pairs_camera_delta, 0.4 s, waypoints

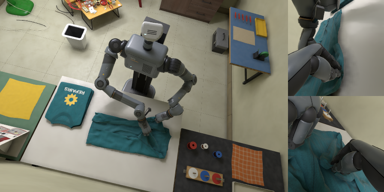R 22 287 1286, -4 52 86, 46 77 -44, 0, tips 15 42 125, 24 54 125, 6 55 127, -13 47 121. L 117 186 1322, -13 38 91, 94 -26 24, 0, tips 15 -39 124, 24 -50 125, 6 -49 125, -13 -47 121. Base. Camera 1324, 13 -38 -92

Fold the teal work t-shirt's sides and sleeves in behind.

R: position x=+3 y=+0 z=+13 rotation rx=-2.1 ry=+1.4 rz=+0.5 grip=+1 thumb thumb_x=+9 thumb_y=+46 thumb_z=-26 index index_x=-2 index_y=-25 index_z=-14 middle middle_x=+0 middle_y=-18 middle_z=-10 ring ring_x=+0 ring_y=+0 ring_z=+0 | L: position x=+0 y=+0 z=+0 thumb thumb_x=+9 thumb_y=-42 thumb_z=-24 index index_x=-2 index_y=+26 index_z=-14 middle middle_x=+0 middle_y=+13 middle_z=-8 ring ring_x=+0 ring_y=+0 ring_z=+0 | base forward=+0 left=+0 turn_left=+0.0
